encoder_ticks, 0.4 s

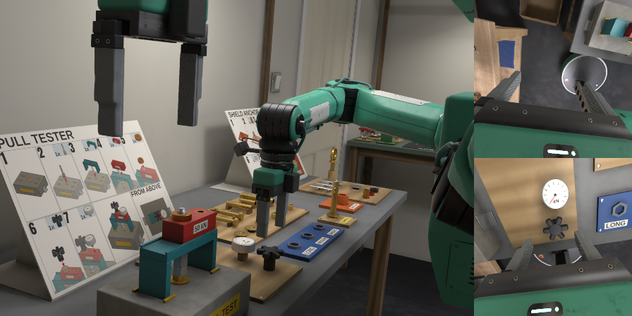R joints 98 26 -95 117 -85 85 -88, 455 -35 94, 0 0 -100, -3 -100 0, 75. L joints 17 120 7 112 126 -100 22, 377 474 349, 0 0 -100, 0 -100 0, 110. Torso joints 573. Camera 83 871 403, 45 -88 -18, -88 -46 6
3160,2340,965,3378,1082,3017,1049,75,2236,3409,2124,3320,3484,909,2303,110,573

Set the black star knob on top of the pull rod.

3155,2349,948,3386,1071,3002,1040,75,2236,3410,2125,3319,3485,909,2303,110,573
